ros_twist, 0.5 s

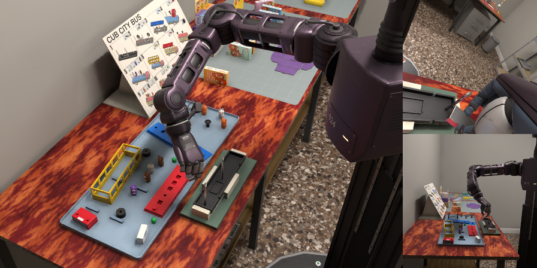R 411 -155 120, 1 0 -100, -27 96 0, 7, tips 13 26 104, 13 53 105, 6 38 53, -9 36 47, -18 35 42. Base. Camera 613 658 987, -20 -73 -66, -97 26 0

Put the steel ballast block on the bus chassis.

twist: {linear: {x: -0.115, y: -0.018, z: -0.080}, angular: {x: 0.00, y: 0.01, z: 0.95}}
gripper: {position: 0.000}
thumb: {thumb_x: 0.000, thumb_y: 0.000, thumb_z: 0.000}
index: {index_x: 0.000, index_y: 0.000, index_z: 0.000}
middle: {middle_x: 0.000, middle_y: 0.000, middle_z: 0.000}
ring: {ring_x: 0.000, ring_y: 0.000, ring_z: 0.000}
little: {little_x: 0.000, little_y: 0.000, little_z: 0.000}
cmd_vel: {linear: {x: 0.000, y: 0.000}, angular: {z: 0.000}}
